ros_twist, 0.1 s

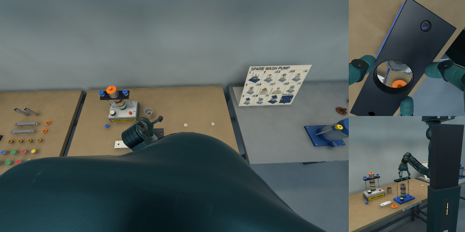R 250 213 229, 0 -1 -100, -94 -33 0, 63, tips 0 -52 152, 29 17 151, -30 17 151. Base. Camera 90 18 892, 43 13 -89, 29 -96 0

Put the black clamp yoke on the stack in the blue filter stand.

twist: {linear: {x: -0.011, y: -0.011, z: -0.030}, angular: {x: 0.05, y: -0.02, z: 0.01}}
gripper: {position: 0.048}
thumb: {thumb_x: 0.000, thumb_y: 0.000, thumb_z: 0.000}
index: {index_x: 0.000, index_y: 0.000, index_z: 0.000}
middle: {middle_x: 0.000, middle_y: 0.000, middle_z: 0.000}
cmd_vel: {linear: {x: 0.000, y: 0.000}, angular: {z: 0.00}}
